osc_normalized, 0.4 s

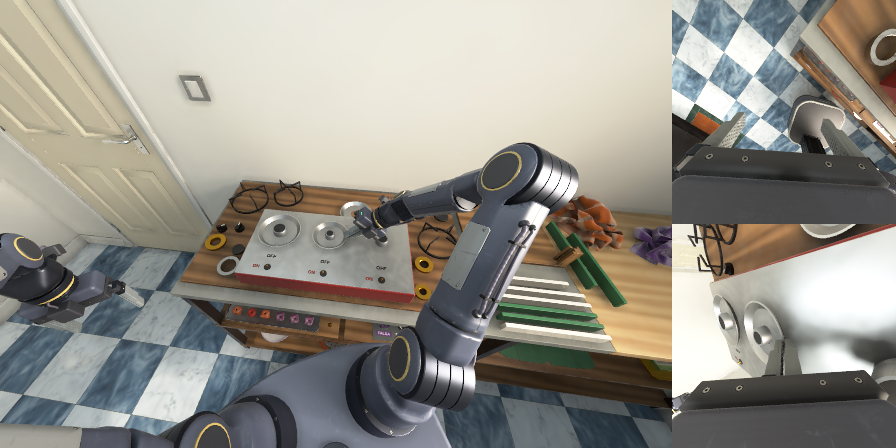R 486 -217 939, 31 63 -72, -30 -65 -70, 3. L 382 409 1028, 0 0 -100, 17 -99 0, 110. Base. Head -18 49. Camera 47 -25 1545, 62 -21 -75, -32 -95 0

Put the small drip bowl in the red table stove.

[0.000, 0.000, 0.000, 0.000, 0.000, 0.000, 0.68, 0.000, 0.000, 0.000, 0.000, 0.000, 0.000, -1.00, 0.000, 0.000, 0.000, 0.000, 0.000]
